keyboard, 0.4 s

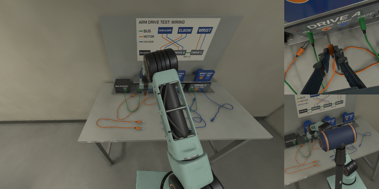R 27 604 677, -1 95 32, 100 0 3, 14. Base. Camera 663, 0 67 74, 100 0 0

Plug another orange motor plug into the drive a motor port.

> r1 w4 x14
